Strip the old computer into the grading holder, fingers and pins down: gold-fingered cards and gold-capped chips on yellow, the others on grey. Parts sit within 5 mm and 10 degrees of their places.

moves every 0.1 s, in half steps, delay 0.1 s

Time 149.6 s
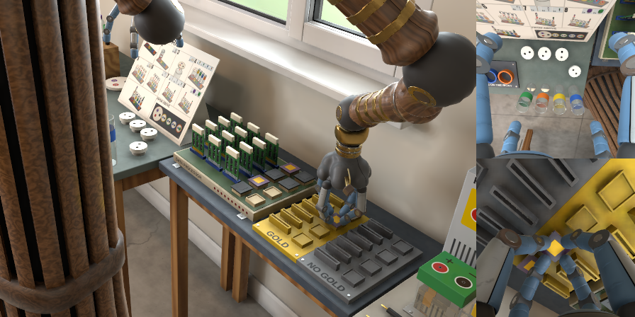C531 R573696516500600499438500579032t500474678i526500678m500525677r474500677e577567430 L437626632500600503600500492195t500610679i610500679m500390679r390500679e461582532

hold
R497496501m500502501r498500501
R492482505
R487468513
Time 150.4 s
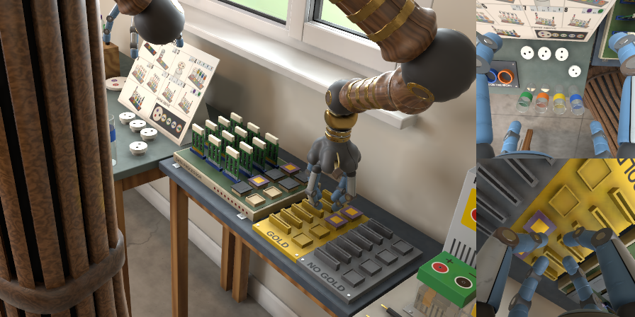C531 R564689527500600499438500579040t500470679i530500679m500530679r470500679e577568438 L437626632500600503600500492195t500610679i610500679m500390679r390500679e461582532

R440486574
R439486571e487514569
R441488567e485512568
R447492562e481514563
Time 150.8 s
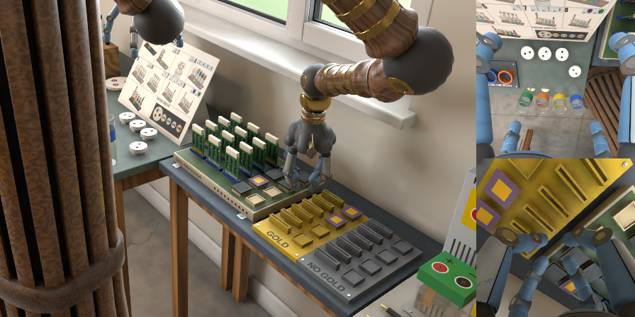C531 R552687542500600499438501579040t500470679i530500679m500530679r470500679e575570449 L437626632500600503600500492195t500610679i610500679m500390679r390500679e461582531

R462506545e480514549
R478518524e482514531
R489514510e489508514
hold
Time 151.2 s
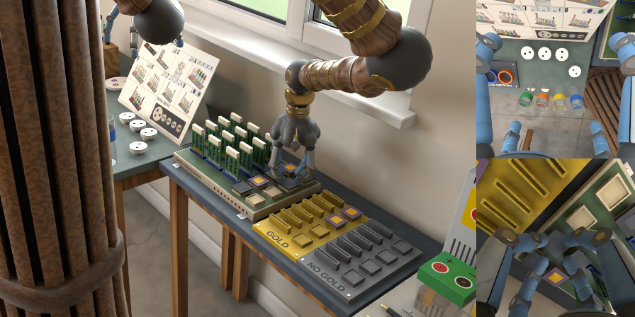C531 R545689550500600499438501579040t500470679i530500679m500530679r470500679e570574460 L437626632500600503600500492195t500610679i610500679m500390679r390500679e461582531

hold
R498506499503500499500
R498516499
R498516499
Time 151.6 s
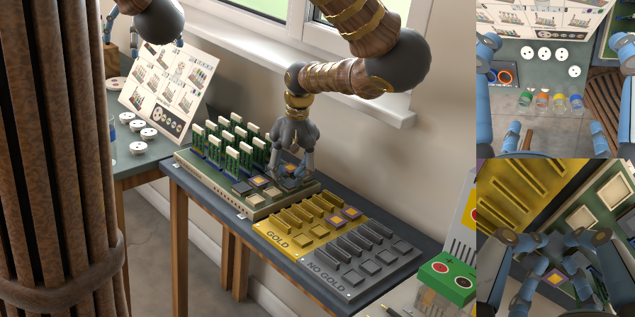C531 R545691550500600500438500579040t500470679i530500679m500530679r470500679e570575460 L437626631500600503600500492195t500610679i610500679m500390679r390500679e461582531

R497512501
hold
hold
R498500499
Rt500505500i496500500m500496500r505500500
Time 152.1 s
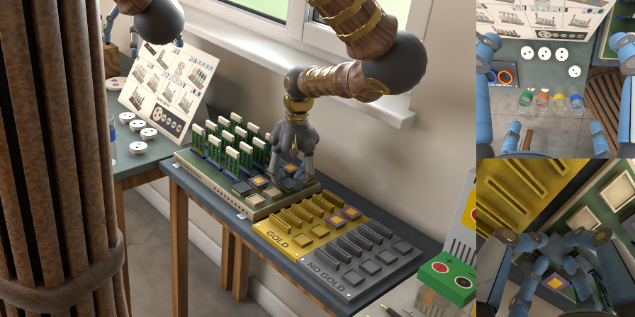C531 R545693551500600500438500579039t500470679i530500679m500528679r470500679e569575460 L437626632500600503600500492195t500610679i610500679m500390679r390500679e461582531

hold
Rt500500499i500501500m500499500r505500500
Rt500505497i493500497m500493497r507500497
Rt500507497i492500496m500492496r508500496
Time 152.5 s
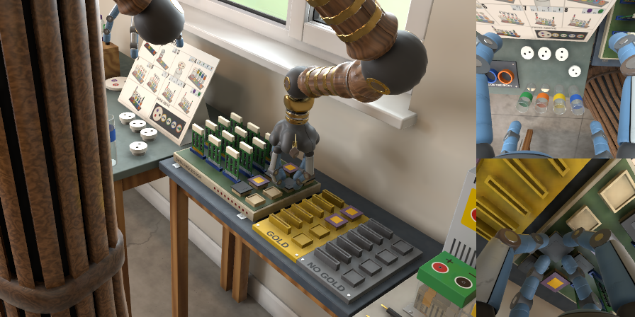C531 R546693550500600500438500579037t500472679i529500679m500527679r473500680e569575460 L437626632500600503600500492195t500610679i610500679m500390679r390500679e461582531

Rt500506498r507500496
hold
Rt500502499i494500498m500495498r505500498
Rt500502499i493500497m500494497r506500497
R498500499t500503499i492501497m500492497r507500497
Rt500504498i490501496m500491496r509500496
Rt500505498i489501495m500490495r510500495
Rt500506497i488501494m500489494r511500494
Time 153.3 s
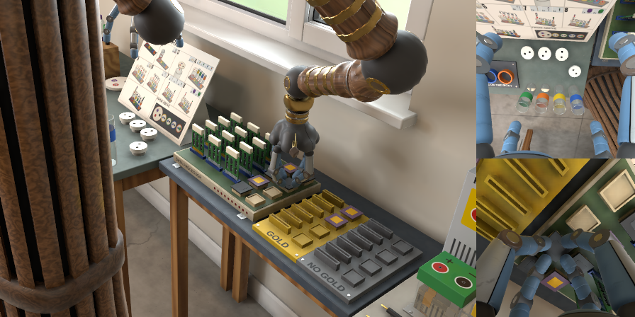C531 R545692551500600500438500579026t500478677i526499678m500523677r477500678e569575460 L437626632500600503600500492195t500610679i610500679m500390679r390500679e461582531

Ri487501494m500488494r512500494
Rt500507496i486501493m500487493r513500493
Rt500508496i485501492m500486492r514500492
R498498499i484501492m500485492r516500492
Rt500510495i483501491m500483491r517500491
Ri481501490m500482490r518500490
Rt500511494i480501489m500481489r519500489
hold
Rt500513493i478501488m500479488r521500488
Ri477501487m500478487r522500487
Rt500514492i476501486m500477486r523500486
R498496499t500515491i475501485m500476485r524500485
hold
R498494499t500516491i473501484m500474484r526500484
Rt500517490i472501483m500473483r527500483
R498492499t500518489i471501482m500472482r528500482
Ri470501481m500471481r529500481
R498490499t500519488i469501480m500470480r530500480
hold
R498488499
R498486499
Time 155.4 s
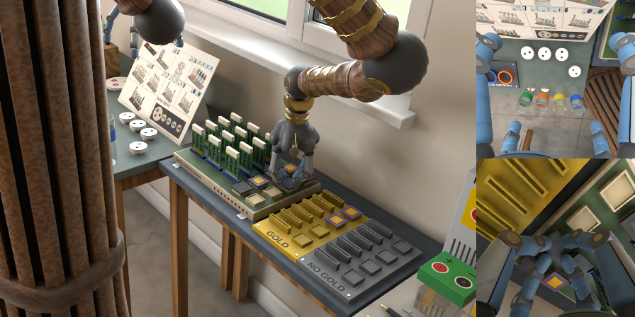C531 R545692551500600500438500579026t500478677i526499678m500523677r477500678e569575460 L437626632500600503600500492195t500610679i610500679m500390679r390500679e461582531

R497490498
R497494498
R498492499
R498490499
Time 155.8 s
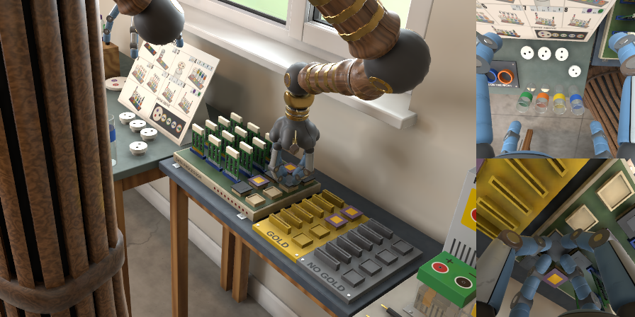C531 R545690551500600500438500579026t500478677i526499678m500523677r477500678e570574459 L437626632500600503600500492195t500610679i610500679m500390679r390500679e461582531

R498488499
R498490499
hold
R496496500
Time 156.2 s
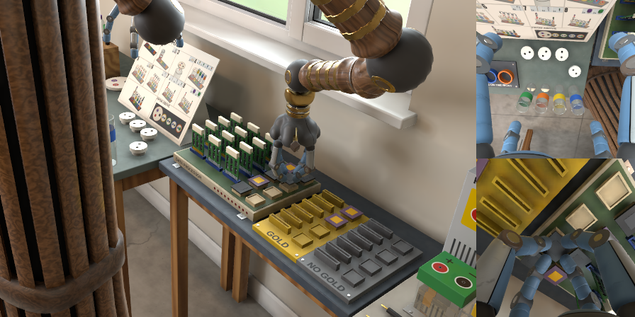C531 R546688550500600500438500579026t500478677i526499678m500523677r477500678e571574459 L437626632500600503600500492195t500610679i610500679m500390679r390500679e461582531

hold
hold
R512486488t500515491i474501485m500475485r525500485
R528476472t500512493i478501488m500479488r521500488
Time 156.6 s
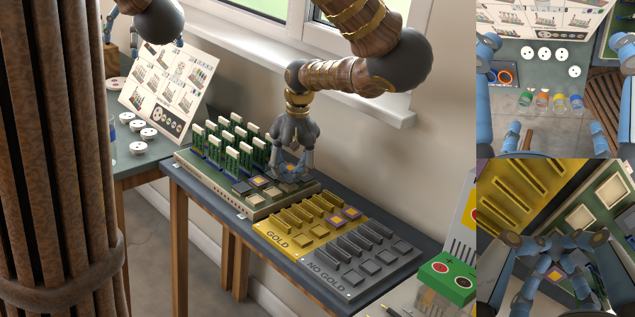C531 R546688550500600500438500579026t500478677i526499678m500523677r477500678e571574459 L437626632500600503600500492195t500610679i610500679m500390679r390500679e461582531

R548484454t500510494i481501490m500482490r518500490
R564498440t500509495i483501491m500484491r516500491e522478451
R572504434t500508496i485501492m500486492r514500492e522476448
R572506434t500507496i486501493m500487493r513500493e518478446
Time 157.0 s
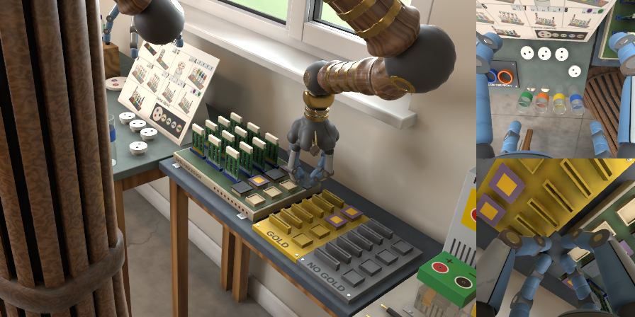C531 R560686537500600501438500579026t500478677i526499678m500523677r477500678e577568445 L437625631500600503600500492195t500610679i610500679m500390679r390500679e461581531

R572506434i487501494m500488494
R572504434t500506497r512500494
R572502434i488501494m500489494r511500494
R572504434
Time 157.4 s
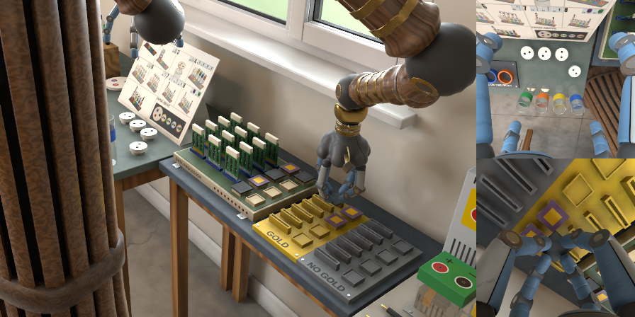C531 R577687523500600501438499579027t500478677i526499678m500523677r477500678e579564432 L437626632500600503600500492195t500610679i610500679m500390679r390500679e461582532

R572504434
R572504434e510478464
R572504434i489501495m500490495
R572502434r510500495
